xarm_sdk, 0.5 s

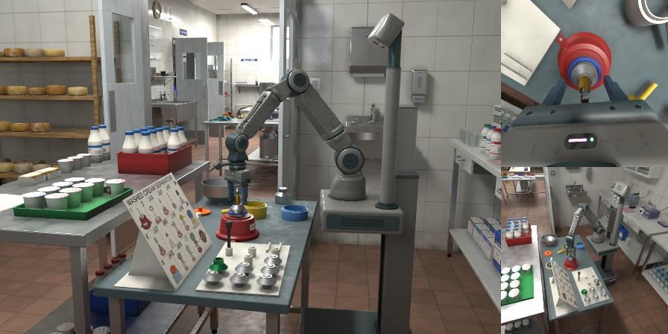R 493 206 141, -1 -1 -100, 70 -71 0, 74. Base. Camera 229 2030 609, 11 -98 -18, -99 -12 0
arm.set_servo_cartesian([493.0, 205.9, 141.4, 179.9, 0.6, 44.7])
arm.set_gripper_position(572)
base.move(0.0, 0.0, 0.0)

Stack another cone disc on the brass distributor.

arm.set_servo_cartesian([469.9, 252.8, 236.5, 179.9, 0.7, 48.8])
